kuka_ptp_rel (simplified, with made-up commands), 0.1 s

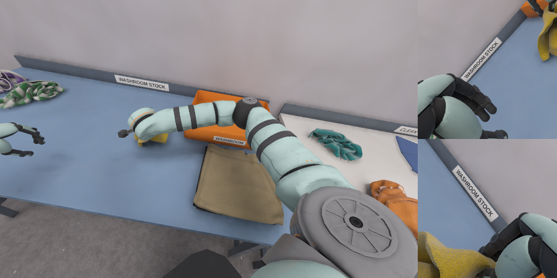R joints 88 46 -77 97 58 -103 129, 656 -141 897, 35 -13 -93, 87 -33 37, 2, tips 4 25 104, 17 36 103, 3 44 108. L joints 76 67 -56 94 97 -47 15, 638 183 943, 20 -17 -97, -73 63 -26, 23, tips 13 -21 104, 18 -57 105, 3 -56 105. Torso joints 175. Base. Head -34 35. Camera 178 -49 1293, 53 -46 -71, -55 -83 12

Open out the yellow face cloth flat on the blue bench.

R: PTP_REL {A1 -0.24, A2 -0.01, A3 -0.13, A4 0.63, A5 -0.51, A6 -0.62, A7 0.88}
R: GRIP(0.0)
L: GRIP(22.9)
